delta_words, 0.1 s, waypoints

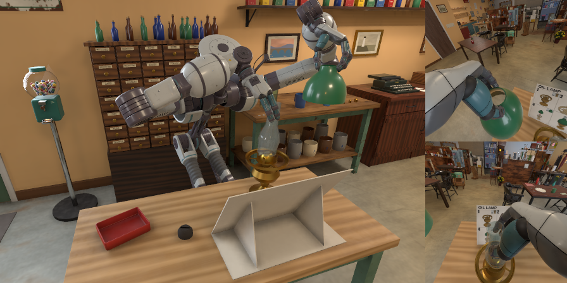R 229 310 948, 45 90 -1, 2 -2 -100, 38, tips 21 26 153, 29 84 155, 5 84 154. L 455 143 1043, -17 93 -34, -89 0 46, 55, tips 21 -20 153, 30 -94 155, 6 -96 155. Camera 676, 0 41 91, 100 1 0

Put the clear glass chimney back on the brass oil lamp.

R right 1 down 8 away 2 tipaway 1 close 15t502526494i500484496m501491497 L up 3 tipaway 0 close 15t503475496i499518497m500509497
